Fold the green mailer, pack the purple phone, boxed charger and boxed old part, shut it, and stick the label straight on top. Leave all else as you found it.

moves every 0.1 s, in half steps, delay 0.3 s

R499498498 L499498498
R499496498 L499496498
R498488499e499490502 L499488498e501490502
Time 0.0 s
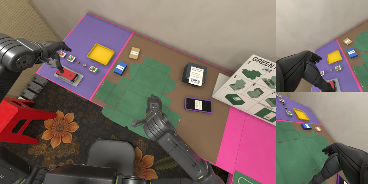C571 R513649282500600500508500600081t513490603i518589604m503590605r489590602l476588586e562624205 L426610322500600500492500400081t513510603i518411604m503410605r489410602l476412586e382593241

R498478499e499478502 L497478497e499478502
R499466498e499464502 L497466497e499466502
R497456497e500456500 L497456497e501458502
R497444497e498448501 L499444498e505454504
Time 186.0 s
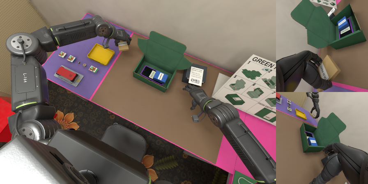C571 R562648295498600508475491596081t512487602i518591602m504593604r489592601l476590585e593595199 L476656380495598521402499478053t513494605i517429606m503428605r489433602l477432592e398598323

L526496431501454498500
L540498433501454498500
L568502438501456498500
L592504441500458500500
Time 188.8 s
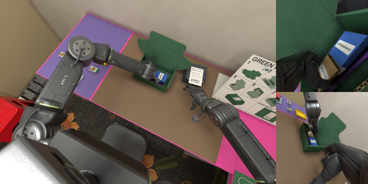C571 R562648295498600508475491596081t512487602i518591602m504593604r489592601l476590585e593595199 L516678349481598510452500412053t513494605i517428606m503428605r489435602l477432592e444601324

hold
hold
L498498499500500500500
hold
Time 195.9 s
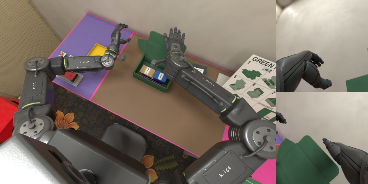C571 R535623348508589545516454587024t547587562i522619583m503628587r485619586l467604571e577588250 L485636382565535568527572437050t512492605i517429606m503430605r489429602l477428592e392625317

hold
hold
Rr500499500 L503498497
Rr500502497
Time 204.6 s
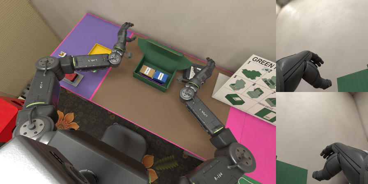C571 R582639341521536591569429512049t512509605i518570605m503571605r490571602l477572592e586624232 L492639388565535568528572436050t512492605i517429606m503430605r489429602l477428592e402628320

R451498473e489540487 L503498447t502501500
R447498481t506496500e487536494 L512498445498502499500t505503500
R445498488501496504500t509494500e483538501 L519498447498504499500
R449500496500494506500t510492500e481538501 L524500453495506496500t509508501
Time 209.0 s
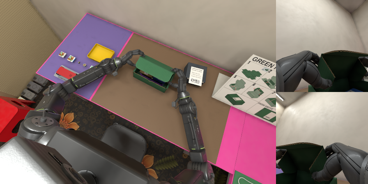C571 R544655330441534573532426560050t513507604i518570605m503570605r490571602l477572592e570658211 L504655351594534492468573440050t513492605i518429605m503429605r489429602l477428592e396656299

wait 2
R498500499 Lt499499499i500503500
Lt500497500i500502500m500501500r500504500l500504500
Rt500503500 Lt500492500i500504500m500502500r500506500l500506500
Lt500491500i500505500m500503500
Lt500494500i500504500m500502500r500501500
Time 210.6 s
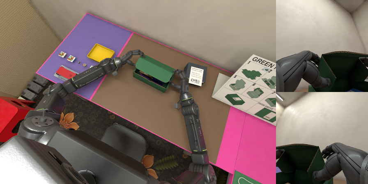C571 R548655328441534573532427560048t512509605i518569605m503571605r490571602l477572592e572657208 L504655352594534491468574441044t512488605i518431606m503432606r489433602l477436592e396656299

R493438496465514477500t500498500 Lt501501500
R495438496465514477500i500501500
R497440495465516477500
R493442496465516477500
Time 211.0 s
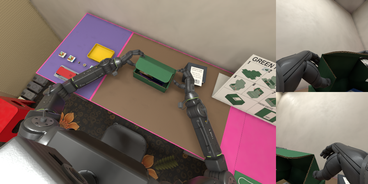C571 R551649325449549571530432567047t513510604i517569605m503571605r490571602l477572592e584641206 L504655352594534491468574440044t512489605i518431606m503432606r489433602l477436592e396656299

R485444500463514477500 Li500501500
R469456506463512477500e501430567
R448474514464512475500e488448592
R431492522464514475500e476462612
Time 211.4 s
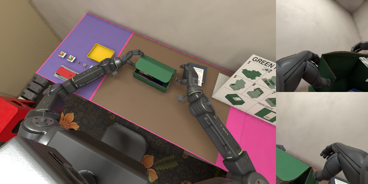C571 R551637325466571561529446579049t512509604i518570605m503571605r490571602l477572592e592619211 L504655352594534491468574440045t512489605i518431606m503432606r489433602l477436592e396656299

R421500527465514475500e462470624
R417506526465514477500e448470629
R416506526465514477500e436450627 Le504500501
R422508523467514478500e429436615
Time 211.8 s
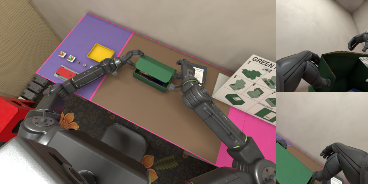C571 R545632326480586547529459587049t512509604i518570605m503571605r490571602l477572592e591609226 L504655351594534491468574440045t512490605i518431606m503432606r489433602l477436592e396656299

R433512522473512480500e429436596
R452522513477508487500e444448565
R474538505483504495500e464472538
R492552500485502502500e480484519
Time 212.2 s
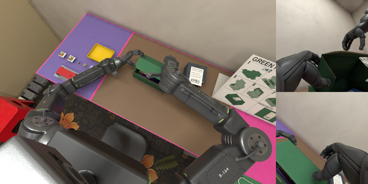C571 R529635331499597525532477592049t512509604i518570605m503571605r490571602l477572592e580601249 L504655352594534491468574440046t512490605i518431606m503432606r489433602l477436592e396656299

R501560502486500504500e488492511
R507554506495500503500e489490509
R509544511509500498500e492490506 Lt501501500i500499500m500498500r500497500l500498500
R511534513519500493500e494496505 Lt501501500i500498500r500496500l500492500
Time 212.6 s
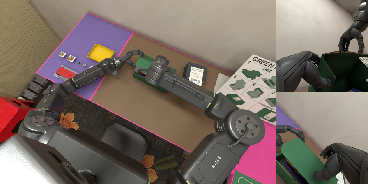C571 R523641333505599512535487593049t513509604i518570605m503571605r490571602l477572592e572594258 L504655352594534491468574440046t512490605i518431606m503432606r489433602l477436592e396656299

R511526513519500493500
R507516510514500494500t500504500i500498500r500497500l500497500 L498498499
Rt500508500i500496500m500498500r500494500l500495500
Rt500509500i500496500 Lt502499500
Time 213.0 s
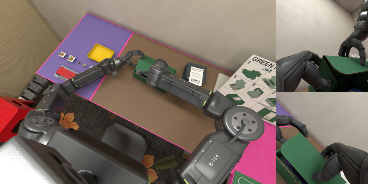C571 R524650335506599514535485592053t513506604i517571605m503571605r490571602l477572592e570592259 L504655351594534491468574441048t512492604i518431606m503431606r489431602l477433592e396656299

R502502499
hold
R501500498t500505500i500498500 Lt502498500
hold
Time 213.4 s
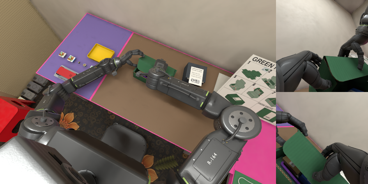C571 R525652337508598520535479591050t513507604i517569605m503570605r490567602l477568592e570593259 L504655352594534491468574440050t511493604i518430606m503430606r489430602l477428592e395656299

Lt502498500
Lt502498500
hold
Rt501502500i500499500 L501498498
Rt501501500m500501500 L491498504t502498500
R503502497502500501500 L474498509
Rt500501500i500500501 L460498516t502498500
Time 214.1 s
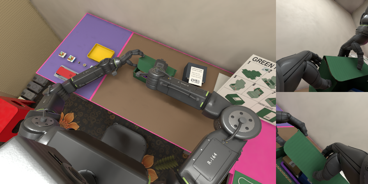C571 R525652337508598520535478591048t512509604i518569605m503569605r490565602l477567592e570593259 L504655352594534491468574441049t512492604i518430606m503430606r489430602l477428592e395656299

Rt500501500 L452498523
R502506494507500498500t499500500 L452496523503502503500
R498512491514500496500t499501500i500499499 L455494520505504510500t499500500
R498520487521498493500t499505500i500497499m500499500 L451488519509506519500t498501500
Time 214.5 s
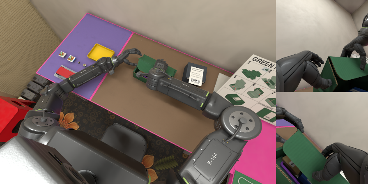C571 R525652336508598521535478591050t513508604i518570606m503570605r490565602l477567592e570593259 L499655354594534491468574440048t514491604i518430606m503430606r489430602l477428592e393654299

R494526484524498490500t499508500i500496499 L441484523511506526500
R494532484521500492500i500497500 L430482528514508531500
R492540483t499504500i500498500e493530508 L423480530515510534500
R494538484499500502500t499502500i500499500 L420480531515510535500
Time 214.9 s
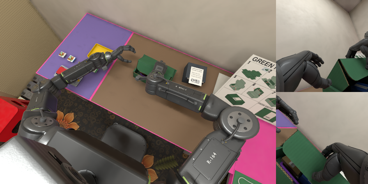C571 R525654335511595529533469589050t513507604i518570605m503570605r490565602l477567592e571595259 L489654358590542490461573444048t513491604i518430606m503430606r489430602l477428592e387648301

R498530485486500506500t499502500m500501500 L420480531515508535500
R503518482472500511500t499502500 L430482528514508531500
R504510478465500515500t500501500i500500501 L441484523511506526500
R501508475462500516500t500499500i499500500r500504500l500502500 L458488515509506519500
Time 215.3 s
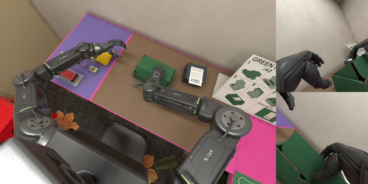C571 R523660333513593534533464587050t513507605i518569605m503570605r490566602l477567592e571600260 L475652364579560490443568453048t513491604i518430606m503430606r489430602l477428592e378633305

R497510476462500516500i500499500r500505500l500505500e498480499 L471490508506504514500
R493510479465500513500i500499500m500497500r500505500e492486506 L484494504
Ri500499500
R497500495491500504500m500496500
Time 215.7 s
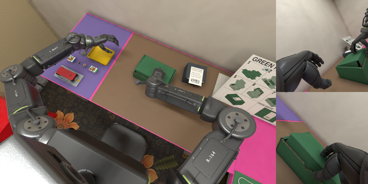C571 R524663329505599513535486593051t512509605i518571605m503573605r490567602l477568592e572598258 L464650368569572492431561460048t513491604i518430606m503430606r489430602l477428592e373623306

hold
hold
R500502494493500502500m500497500
R498506491488500505500 L501498496502500501500
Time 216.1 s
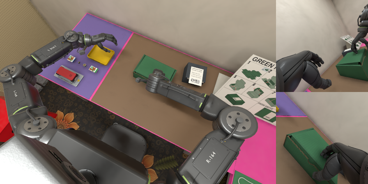C571 R522663327501600501535499594050t512508605i518570605m503571605r490571602l477572592e571596259 L463649369567574492430560461048t513491604i518430606m503430606r489430602l477428592e373622306

R496512491486500506500
R496518491488500505500m500498500
R498514493
hold
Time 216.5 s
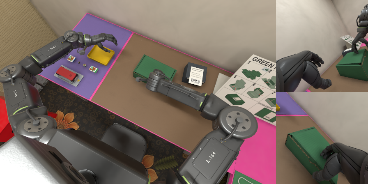C571 R522664326499600496535504593049t512508605i517570605m503570605r490571602l477572592e571596259 L463649369567574493430560462048t513491604i518430606m503430606r489430602l477428592e373622306

Rm500502500
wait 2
R506484493
R511466491
R518444489
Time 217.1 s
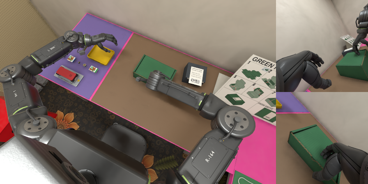C571 R522666325497600492535508593050t512508605i517571605m503569605r490571602l477572592e571598259 L463649369567574493430560462048t513491604i518430606m503430606r489430602l477428592e373622306

R521436485e515462477
R518442487
R515458490
R508478494
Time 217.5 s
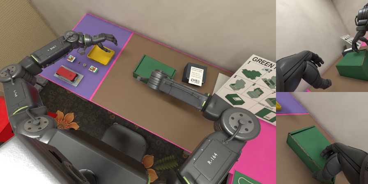C571 R523661324497600492535508593050t512508605i517570605m503570605r490571602l477572592e572595257 L463649369567574493430560462048t513491604i518430606m503430606r489430602l477428592e373622306

hold
R501496498
R501498498
hold
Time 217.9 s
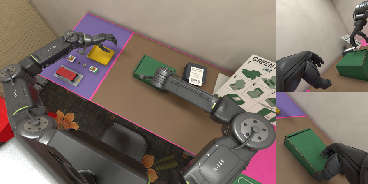C571 R526653323497600492535508593050t512508605i517570605m503570605r490571602l477572592e575590254 L463649369567574493430560462048t513491604i518430606m503430606r489430602l477428592e373622306

hold
hold
R501500496
R503500497
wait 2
R501498496
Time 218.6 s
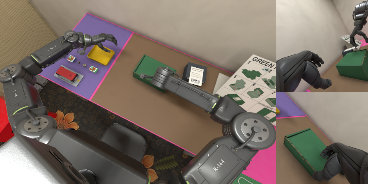C571 R526653323497600492535508593050t512508605i517570605m503570605r490571602l477572592e575590254 L463649369567574493430560462048t513491604i518430606m503430606r489430602l477428592e373622306

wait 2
Ri500501500
Rt500496501i501506501m500503501r500494499l500499500
Rt500489501i501511501m501510501r500478491l502485499
Rt500485499i502516499m502516500r502464471l505467488
Rt500486498i502511499m502516499r502470459l505462468
Ri501507498r502485467l503477461
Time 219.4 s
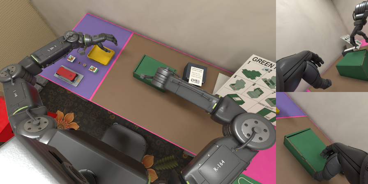C571 R526653322497600492535508593052t512507605i518572606m503571605r490570602l477572592e575590254 L463649369567574493430560462048t513491604i518430606m503430606r489430602l477428592e373622306

Ri501503499
Rl500502489
Rr500501496l500501496
hold
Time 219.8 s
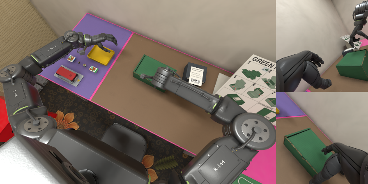C571 R526653322497600492535508593081t512492604i520587605m505587606r491534568l482533571e575590254 L463649369567574493430560462048t513491604i518430606m503430606r489430602l477428592e373622306

hold
R517502492509498498500t500509501i500495500m500494500
R537504486520498495500t500515501i500489500m500488500
R559506477531496492500t500515501i500490500m500488500
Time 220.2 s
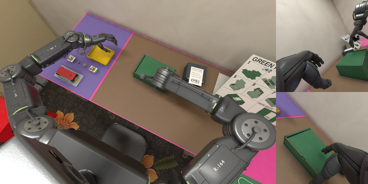C571 R526653322497600492535508593081t512490603i520587605m505589605r492534557l482533551e575590254 L463649369567574493430560462048t513491604i518430606m503430606r489430602l477428592e373622306

R568506474540496493500t500512500m500488500
R573508471542494491500t500512500i500493499m500488500e551530419
R575508472545494490500t500513500i500489500m500488500
R575510472545494490500t500513500i500489500m500488500
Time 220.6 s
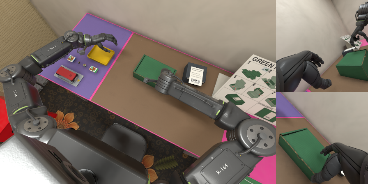C571 R530653322499600500535501594067t512501605i520578607m505581605r492534556l482533550e579592248 L463649369567574493430560462048t513491604i518430606m503430606r489430602l477428592e373622306

R577512472545496490500t500511500i500488500m500488500
R577512472545496490500t500502500i500491500m500492500
R577512472545496490500t501504499i500496499m500497499r500500499
R577512472545496490500t500501500i500498500m500498500r500500499e513542410
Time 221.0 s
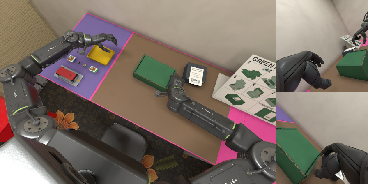C571 R546655318505595530530470591036t512517605i520566606m505565605r492534556l482533550e589598232 L463649369567574493430560462048t513491604i518430606m503430606r489430602l477428592e373622306

R579512473545496488500t500501500i500498500m500499500r500499500
R579512473545494488500t501508498i499494499m500495499r500500499l500500499
R579514473545494488500t500501500i500498500m500498500r500500501l501500500
R576516476543494489500t500504500i500498500r500501500
